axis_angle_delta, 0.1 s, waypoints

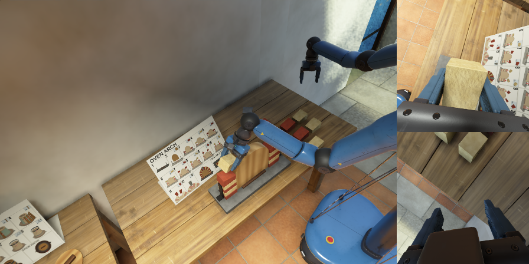R 608 -354 179, -15 20 -97, 81 59 -1, 78. L 573 464 289, 17 50 -85, 99 -11 13, 59. Base. Camera 144 890 1194, 54 -39 -74, -72 -68 -16

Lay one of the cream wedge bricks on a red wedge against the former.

right position: 0.0 0.0 0.0; rotation: 0.76 -0.65 0.02 0.7
left position: 0.7 1.3 -4.0; rotation: 0.22 0.75 -0.62 9.5; gripper: 4.2
base: 0.0 0.0 0.0
